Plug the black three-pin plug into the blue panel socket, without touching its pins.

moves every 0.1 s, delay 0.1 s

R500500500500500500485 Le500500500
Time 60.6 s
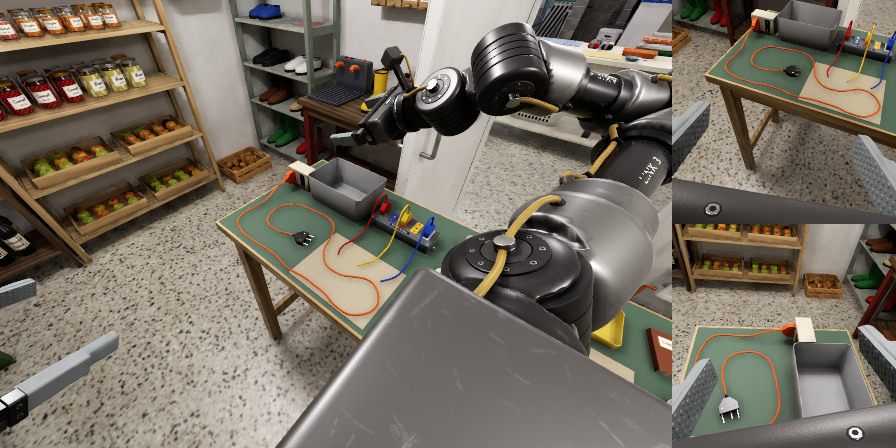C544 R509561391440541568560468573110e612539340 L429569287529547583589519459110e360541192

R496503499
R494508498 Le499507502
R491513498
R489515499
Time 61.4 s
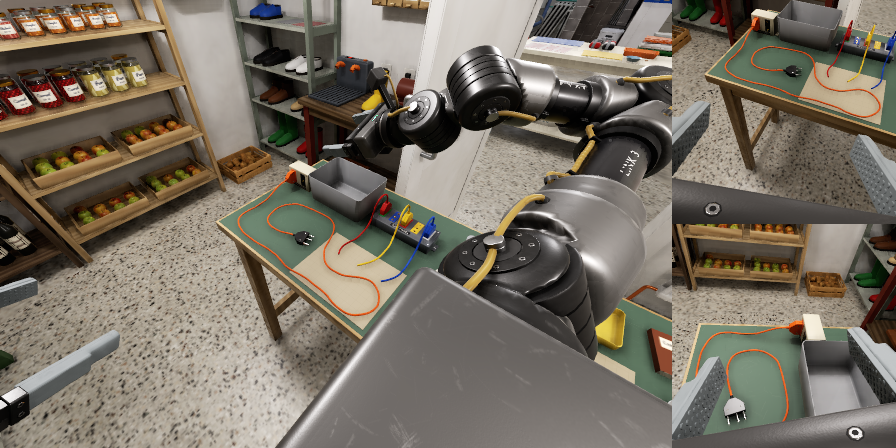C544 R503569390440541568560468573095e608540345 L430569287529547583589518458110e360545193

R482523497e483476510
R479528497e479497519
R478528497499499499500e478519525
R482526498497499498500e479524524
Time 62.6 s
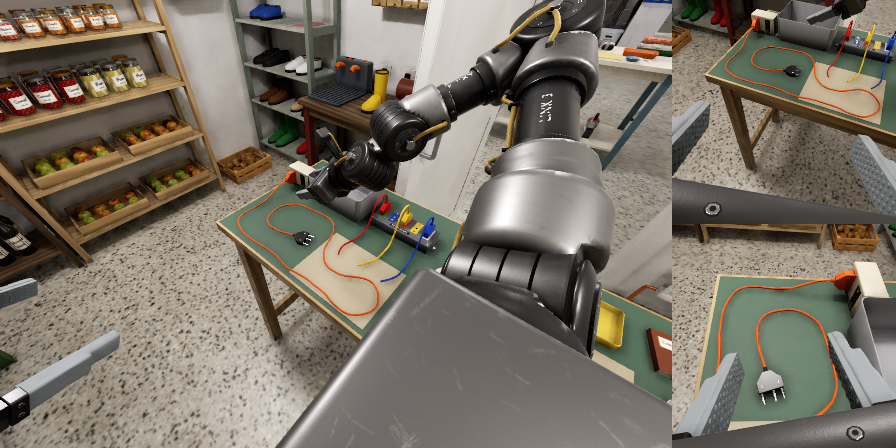C544 R482606388445564553552477582066e571521364 L430569287529547583589518459110e360545194

R499564507480496487500e461504514
R501561508480496487500e457505513
R498554507481496487500e453506512
R493545504482496488500e453508510
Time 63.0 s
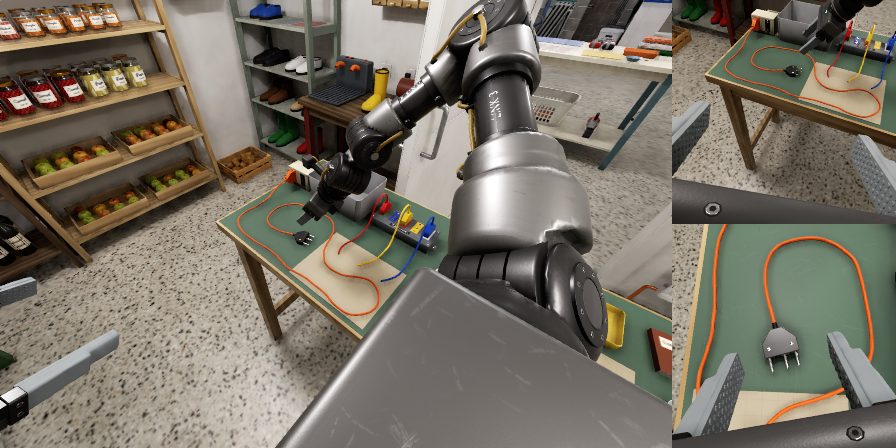C544 R481627390455582534546489588066e558523369 L430569287529547583589518459110e360545194

R492532502486497490500
R494521501491498493500
R498511500495499497500
hold
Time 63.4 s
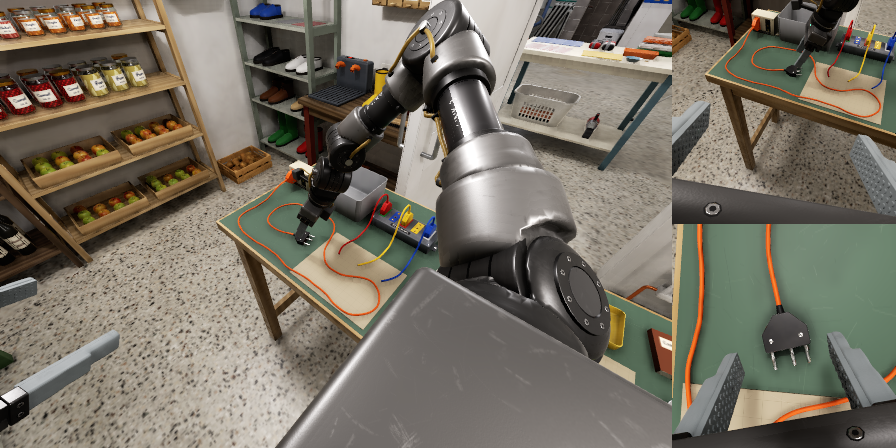C544 R479640391464592517542499591066e543526372 L430569287529547583589518459110e360545194

hold
hold
hold
R498507501
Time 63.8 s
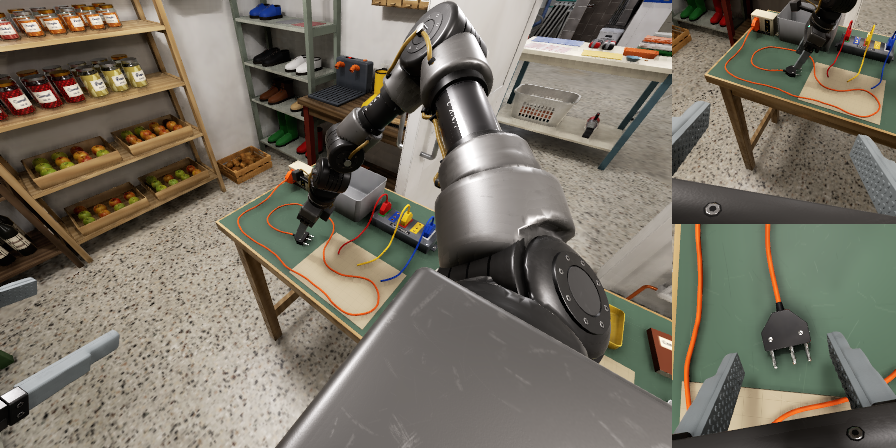C544 R478640391464592516542501591066e542527372 L430569287529547583589518459110e360545194

R497515501
R497521502
R496521502500499500496
R495519502
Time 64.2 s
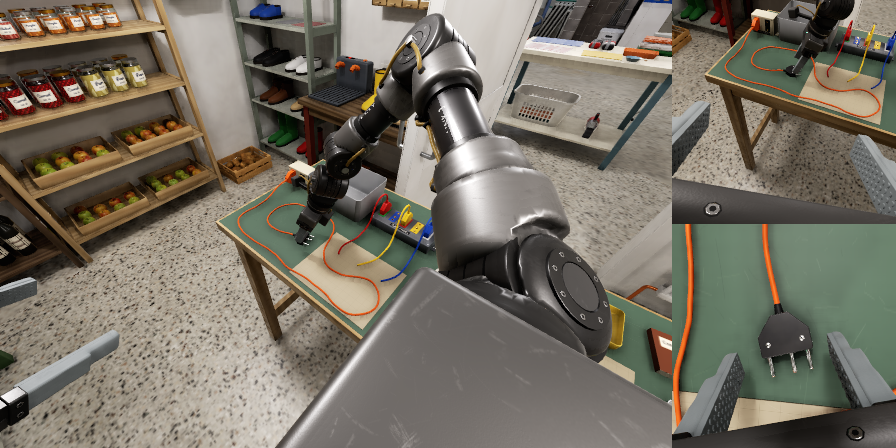C544 R477647392464592516541500591066e538532374 L430569287529547583589518459110e360545193

R495516502
R496512502e483504500
R497508501e479497498
R498504501
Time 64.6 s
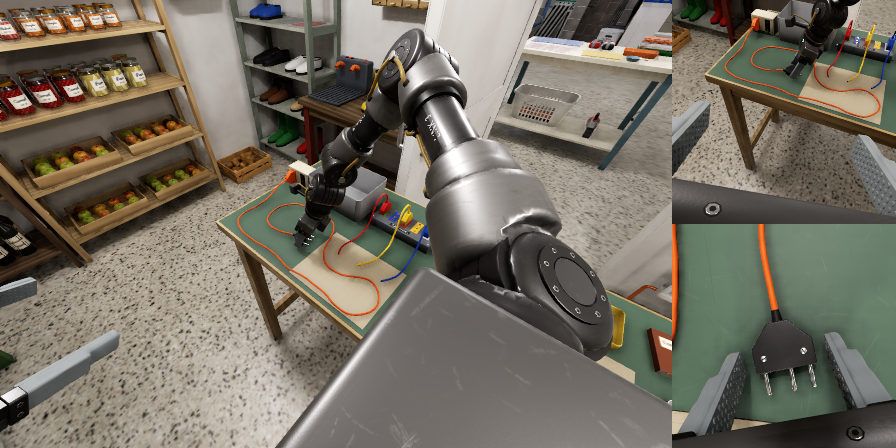C544 R476652393464592516541500591062e534535374 L430569287529547583589518459110e360545194

hold
hold
R501500499500500500460
R501500499500500500460
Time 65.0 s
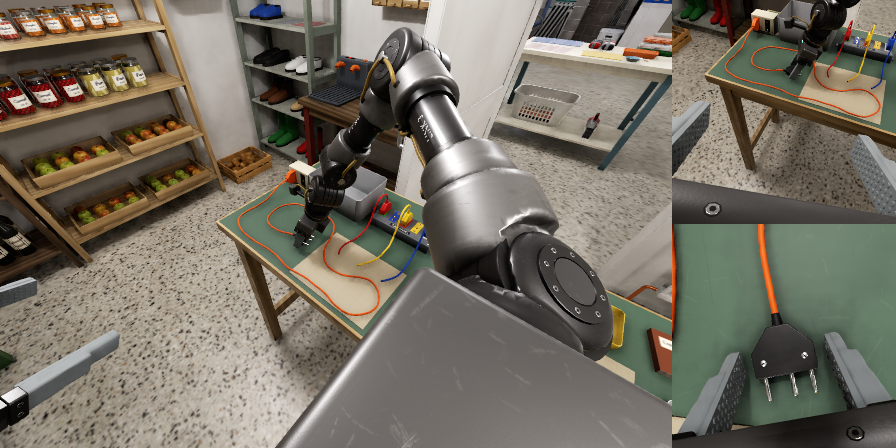C544 R475653393464592516541500591062e530534374 L430569287529547583589518459110e360545194

R500500500500500500460
R500500500500500500460
R500500500500500500490
R500500500500500500490
R500500500500500500490
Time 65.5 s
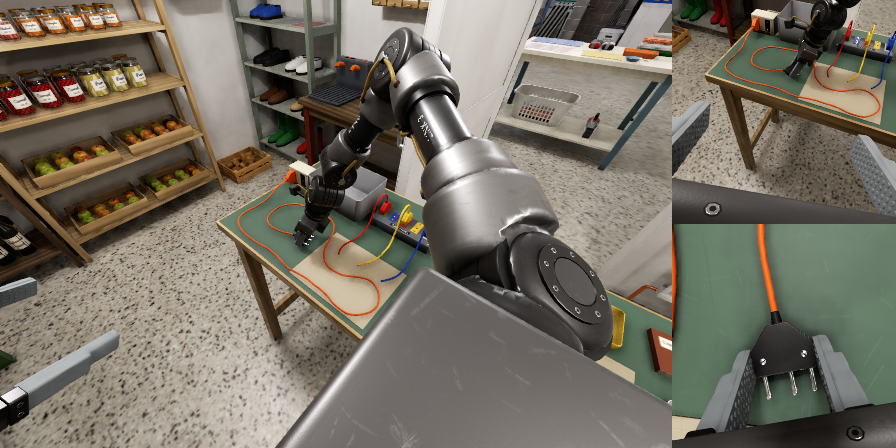C544 R475653393464592516541500591045e531534374 L430569287529547583589518459110e360545194

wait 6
R500494500 L503502505499498495500
R501488500500501500500 L506505513498496489500
R501478500498506499500 L511510524496494481500
R500471500495513498500 L516513533494492475500
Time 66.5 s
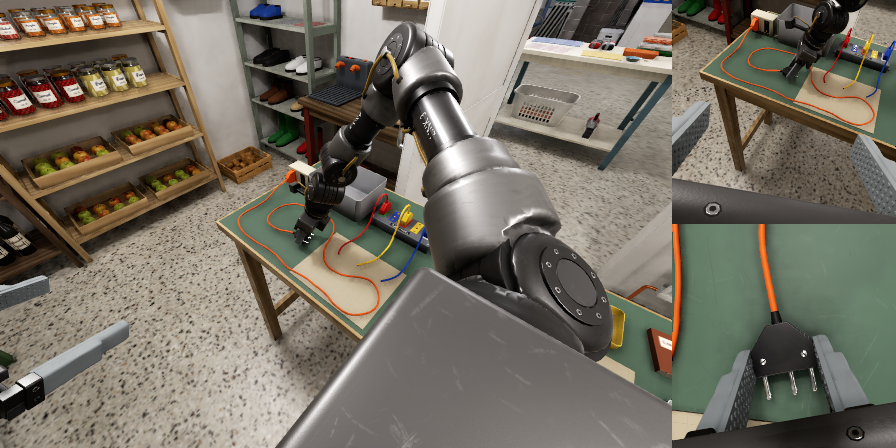C544 R476650393464592516542500591045e531532374 L431570291531546583592509461110e360547196

R500463498492522497500 L520517543492490470500
R500460495490530497500 L523520549491490467500
R501457491489536496500e506474491 L525522553490490466500e516542545
R501457487489538496500 L525522553490491466460e520542541
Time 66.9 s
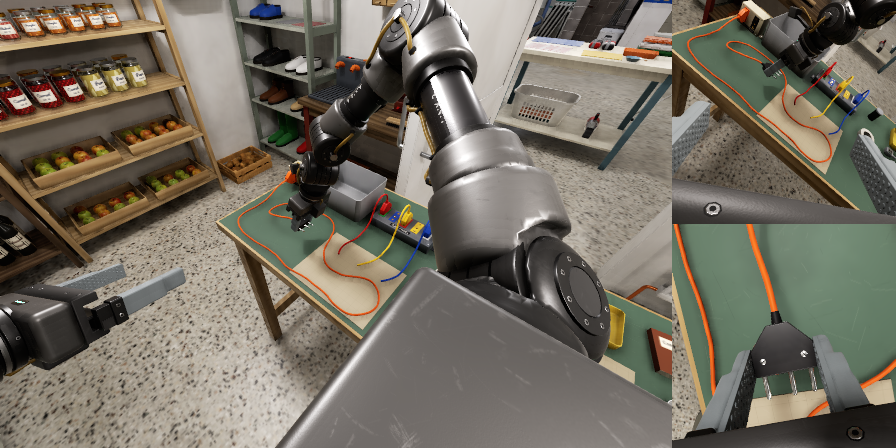C544 R476635392473595516569508572045e533522370 L439577308538541583591466475110e363559211

R500458483490540495500e498476489 L525521553489491466460
R499459479492541495500e493478489 L525522553488491466460
R497461475493542495500e491482490 L525521553488492467460
R497463472494542495500e490484491 L525521553487493467460
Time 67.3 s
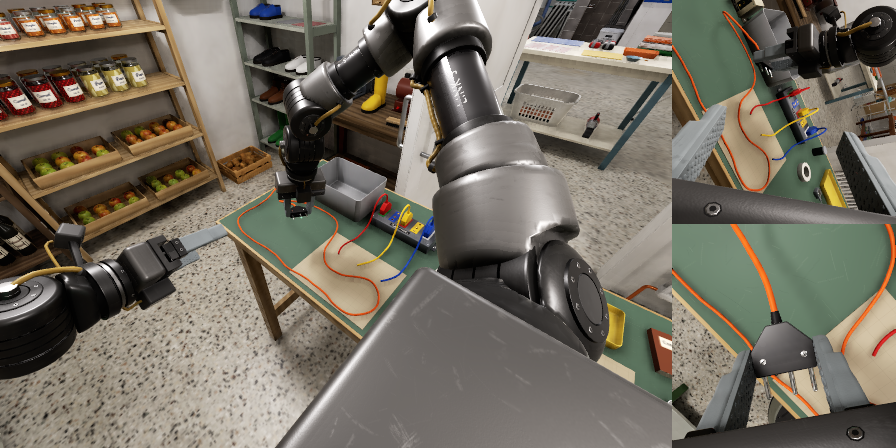C544 R476619385486598515597510524045e533512366 L449586329546535582567426494080e372575227

R498467471495542495500e487489493 L526520551486493467472
R498470471497541495500e485491493 L526518549486494468500
R498475473498537495500e483492493 L523515541489495474500
R498479476499532495500e484496495 L520511534491496480500
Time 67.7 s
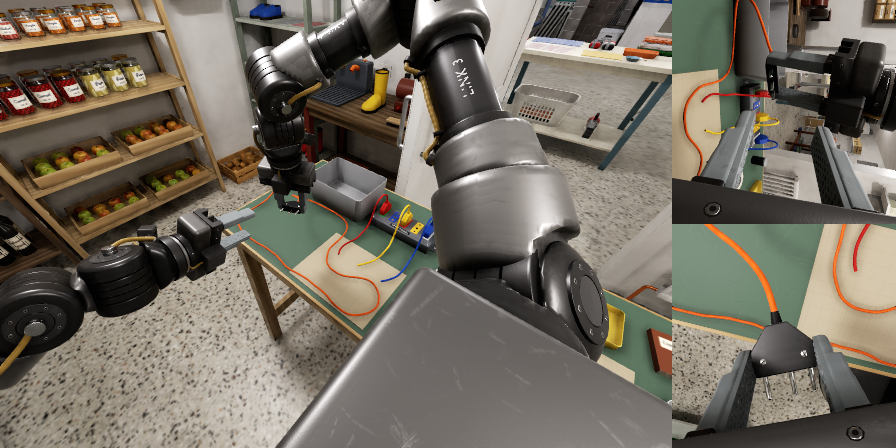C544 R475606374500599513595504468045e529507363 L460594349554529579529405514045e387588241

R498484482499523496500e488498497 L514507523495498488500
R498490488500514498500e492498498 L510504515498499494500
R499495494500506499500e495498498 L506502508
hold
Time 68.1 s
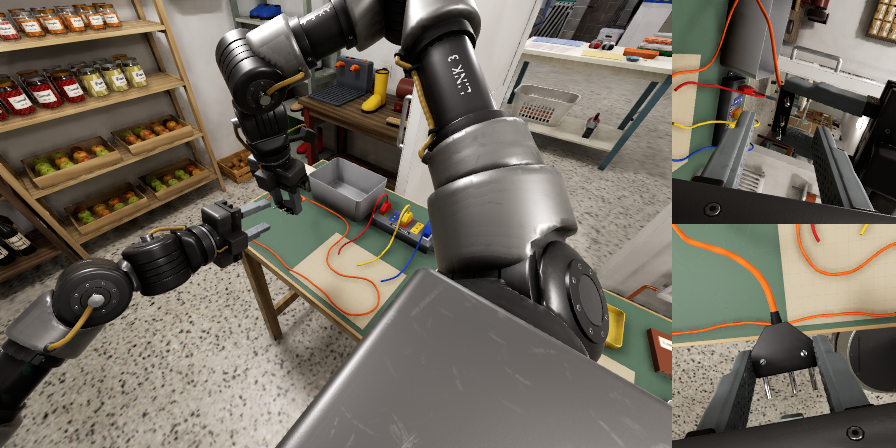C544 R474601367508599512582500443045e525506362 L465597358556525579515403521045e397593249

hold
hold
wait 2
L505502507500500500495
L510504514500500500491
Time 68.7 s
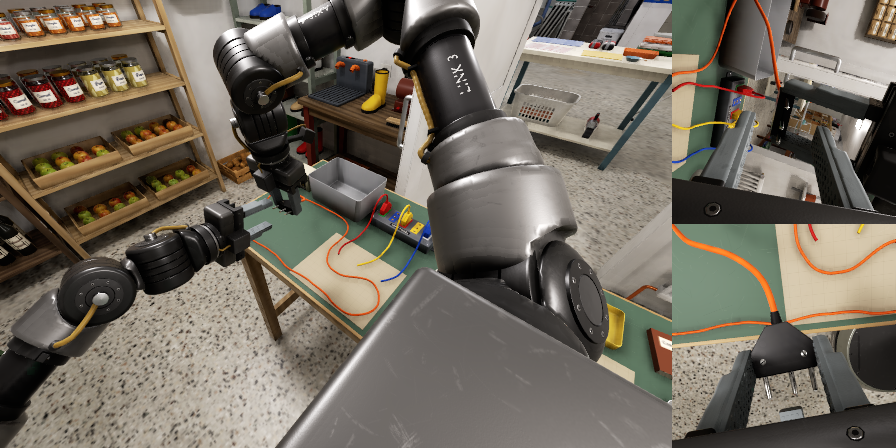C544 R474600367508599511582500443045e524506361 L465597358555525579515403521045e397593249

L514506520
L514506521
L512506517
L509504511500499500464
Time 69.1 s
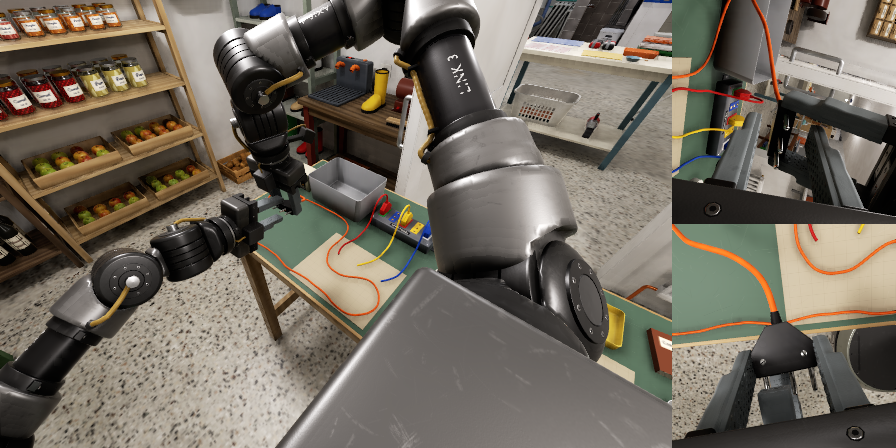C544 R474600367508599511582500443045e524506361 L471599366556525579515403521036e404592254

L504502505
L501500502500500500500
hold
R500500499500500500523
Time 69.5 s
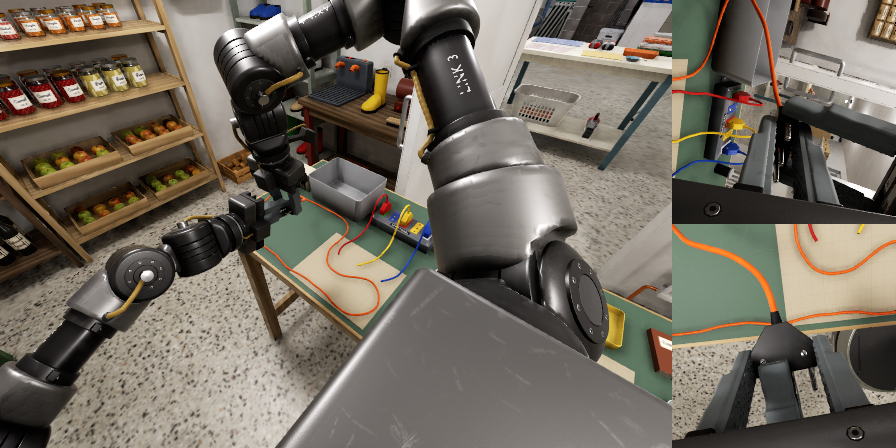C544 R474600367508599512582500443045e524506361 L472600368555525579515403521014e407592257

hold
hold
hold
hold
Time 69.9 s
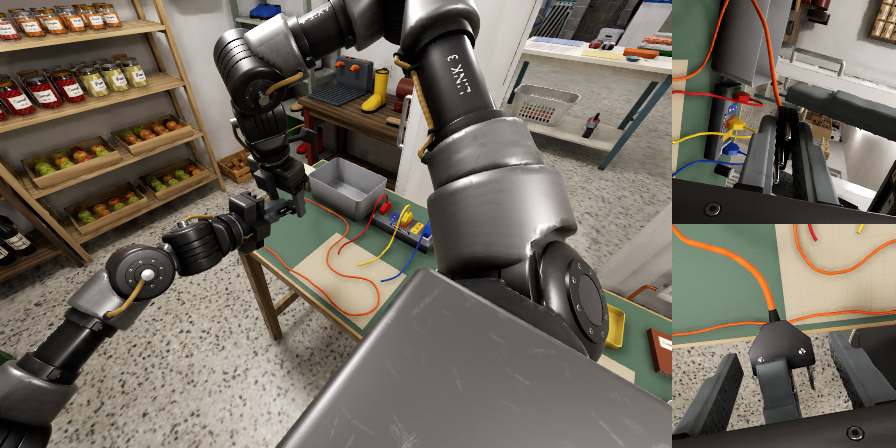C544 R474600367508599511582500443068e524506361 L472600368555526579515403521014e407591257

Le494490501
Le489479503
Le487472504
Le489471504
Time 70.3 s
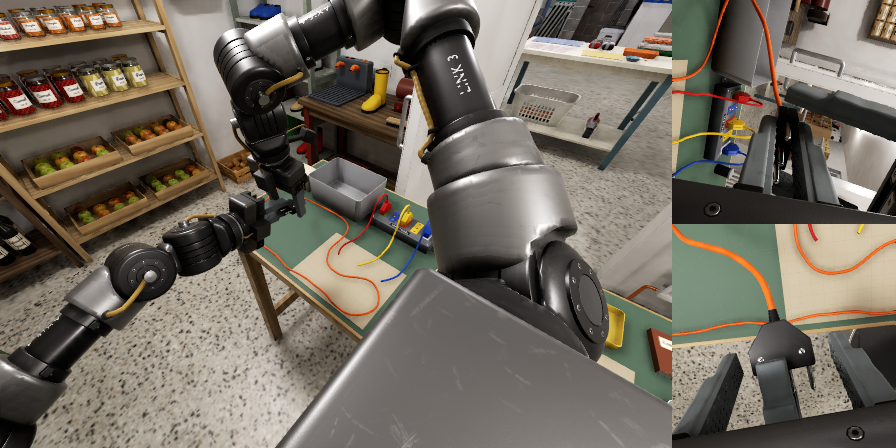C544 R474600367508599512582500443068e524506361 L472600368555526579515403521014e405588257

Le491470504
Le493468505
R500500499498500501500 L500500499499499496500e496481503
R500499500494500504500 L500501499497497488500
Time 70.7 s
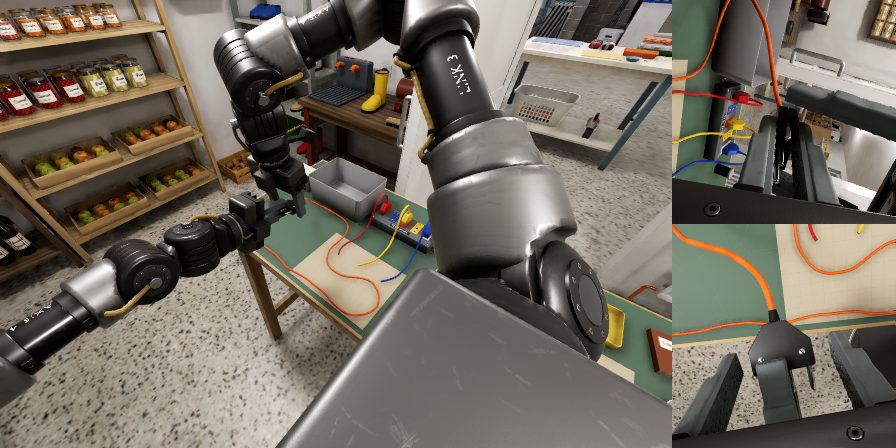C544 R474601367508599511582500443068e524506361 L472600368555525579514403521014e401576259

R500499501489500508500 L501502499494495476500
R501499502484500511500 L501503499491494464500e505543489
R501500501481500514500 L502503500488495456500
R501499501479500515500 L502503500488497452500
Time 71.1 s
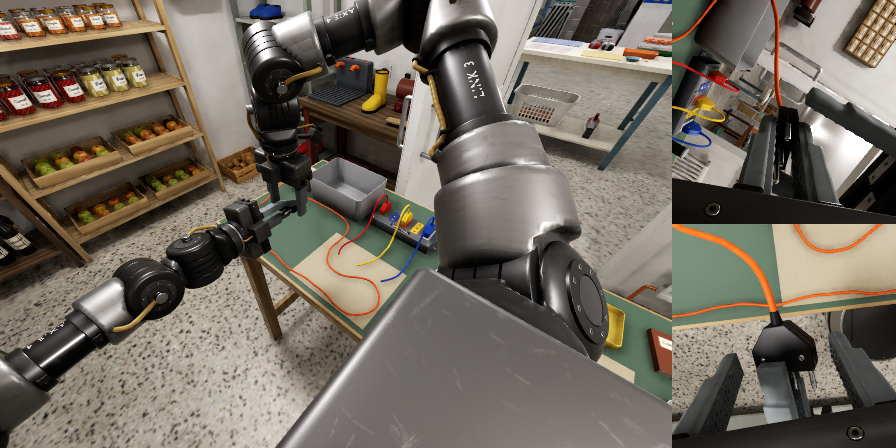C544 R474600367494599491582500443068e538511366 L473601368557510581469411533014e403588256

R501499501478500515500 L502503499488499451500
R501499501478500515500 L502503498487501451500
R501499501478500515500 L502501498487504451500e529538491
R501498501479500515500 L502501499488507453500
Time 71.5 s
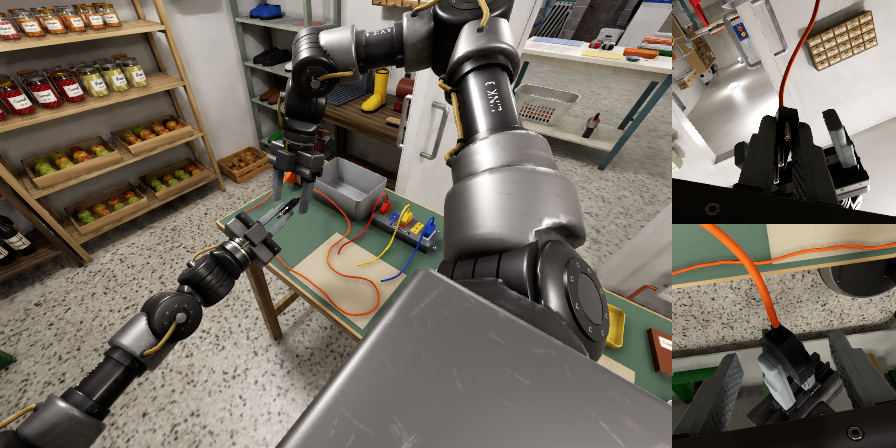C544 R475600368477591466582500443068e548519369 L473602368557489581427449545014e410604252

R501498501482500513476 L503501499490508460500
R500499500486500510500 L502501499493507469500
R500499499491500506500e506507501 L501500499496505481500
L500499499498503491500
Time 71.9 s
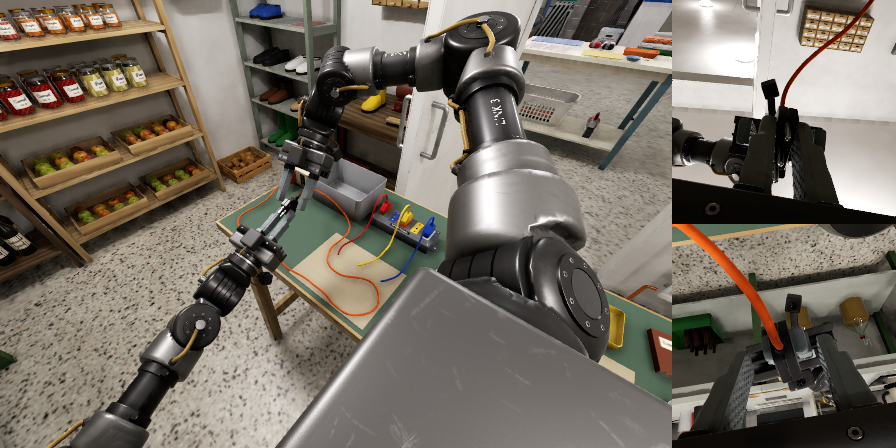C544 R475600368463576447582500443044e556528371 L474602367555471579417496556014e421614249

hold
R499499499 L500499499
hold
hold
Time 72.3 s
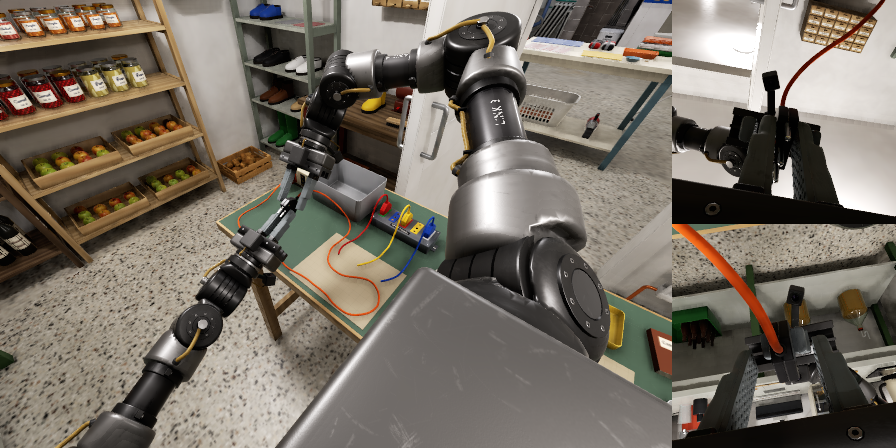C544 R475599368462575445582500443044e556529371 L474602367555469578418500557014e423615250

R500500500
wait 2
R500500500500500500460
R500500500500500500460
R500500500500500500460
R500500499
